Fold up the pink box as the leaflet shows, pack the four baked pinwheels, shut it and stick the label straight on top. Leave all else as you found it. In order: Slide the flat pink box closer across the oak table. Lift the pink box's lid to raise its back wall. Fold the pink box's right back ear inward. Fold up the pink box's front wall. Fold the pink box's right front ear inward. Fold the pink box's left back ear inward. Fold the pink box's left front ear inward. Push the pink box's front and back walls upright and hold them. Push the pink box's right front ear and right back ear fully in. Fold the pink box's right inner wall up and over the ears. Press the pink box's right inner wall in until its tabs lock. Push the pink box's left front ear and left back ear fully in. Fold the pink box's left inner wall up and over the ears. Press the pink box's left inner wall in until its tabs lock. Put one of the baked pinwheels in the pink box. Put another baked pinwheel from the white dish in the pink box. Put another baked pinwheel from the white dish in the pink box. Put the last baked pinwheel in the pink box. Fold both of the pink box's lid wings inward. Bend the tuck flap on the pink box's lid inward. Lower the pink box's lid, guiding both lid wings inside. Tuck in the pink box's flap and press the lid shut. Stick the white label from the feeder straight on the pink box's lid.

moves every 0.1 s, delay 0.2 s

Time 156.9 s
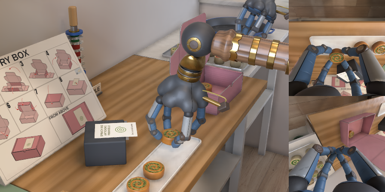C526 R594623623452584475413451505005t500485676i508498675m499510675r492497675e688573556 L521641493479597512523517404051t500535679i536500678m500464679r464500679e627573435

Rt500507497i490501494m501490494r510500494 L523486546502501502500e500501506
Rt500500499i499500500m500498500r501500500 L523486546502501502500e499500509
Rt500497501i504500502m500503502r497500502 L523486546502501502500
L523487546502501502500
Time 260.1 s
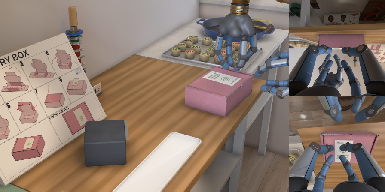C526 R581628585499600500402499482034t500473679i526500679m500527679r473500680e679573551 L599635558427546550487562423050t500535679i535500679m500465679r466500679e625572427

R525480520
R517487513
R507494505
R502498501
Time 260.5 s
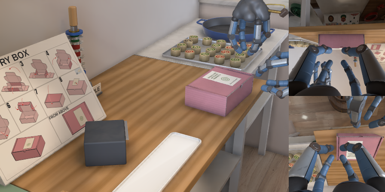C526 R592620593499600500402499481034t500473679i526500679m500527679r473500679e684573551 L599635558427546550487562423050t500535679i535500679m500465679r466500679e625572427

hold
hold
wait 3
R500500499
hold
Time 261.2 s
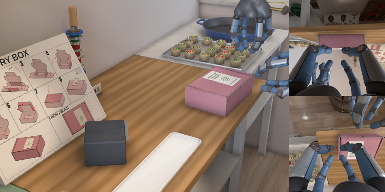C526 R592619594500600500402500482034t500473679i526500679m500527679r473500679e684573551 L599635558427546550487562423050t500535679i535500679m500465679r466500679e625572427

hold
hold
R501499499
hold
